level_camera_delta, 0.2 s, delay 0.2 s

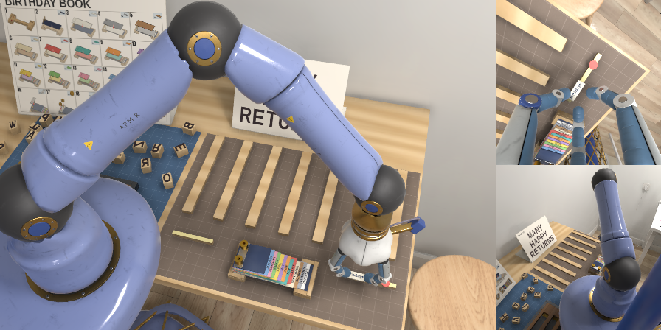R 146 846 415, -1 100 0, -29 -1 -96, 29, tips 0 -22 146, 20 11 146, -19 11 147. Base. Camera 896, -6 78 62, 100 7 0

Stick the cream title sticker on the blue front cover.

R500504500500501499501t500500500i500500500m500500500
